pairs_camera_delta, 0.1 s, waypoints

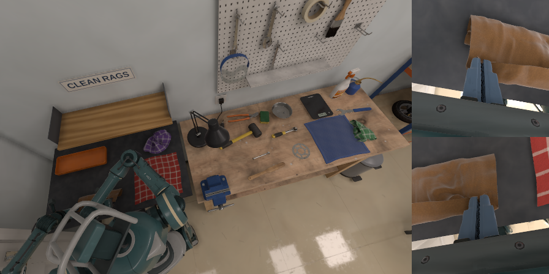R -549 363 1088, -7 7 99, 97 -24 9, 2. L -731 405 1075, -7 7 100, 97 -24 8, 2. Base. Camera 1218, -4 -47 -88

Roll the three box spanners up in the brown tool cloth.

R: position x=+6 y=+31 z=+16 rotation rx=-1.5 ry=+0.3 rz=-0.1 grip=-1 | L: position x=+7 y=+31 z=+16 rotation rx=+0.9 ry=-0.2 rz=+0.2 grip=-1 | base forward=+0 left=+0 turn_left=+0.0
